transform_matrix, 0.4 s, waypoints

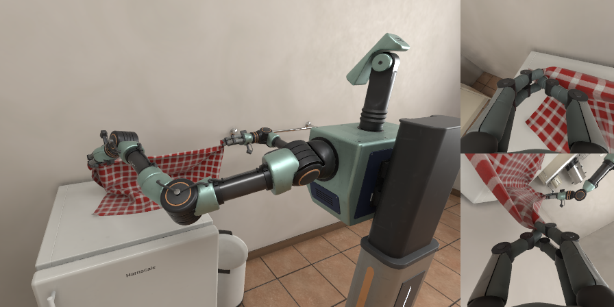R 659 183 1036, 4 100 -6, -80 7 60, 0, tips 0 -1 142, 12 3 148, -12 -8 142. L 607 747 1034, 73 42 -53, 38 -90 -19, 0, tips 0 9 144, 12 1 146, -12 1 144. Camera -394 687 1419, 83 -43 -35, -44 -90 4
right matrix: -0.605 -0.795 0.037 0.659 -0.027 0.068 0.997 0.183 -0.796 0.603 -0.063 1.036; gripper: 0.000; thumb: 0.000 -0.001 0.142; index: 0.012 0.003 0.148; middle: -0.012 -0.008 0.142
left matrix: 0.563 0.381 0.733 0.607 0.063 -0.904 0.422 0.747 0.824 -0.192 -0.533 1.034; gripper: 0.000; thumb: 0.000 0.009 0.144; index: 0.012 0.001 0.146; middle: -0.012 0.001 0.144

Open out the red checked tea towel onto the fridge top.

right matrix: -0.598 -0.795 -0.103 0.630 -0.102 -0.052 0.993 0.180 -0.795 0.605 -0.050 1.031; thumb: 0.000 0.024 0.124; index: 0.012 -0.024 0.130; middle: -0.012 -0.024 0.131
left matrix: 0.628 0.310 0.714 0.581 0.004 -0.919 0.395 0.743 0.778 -0.245 -0.578 1.028; thumb: 0.000 -0.019 0.126; index: 0.012 0.025 0.130; middle: -0.012 0.020 0.132
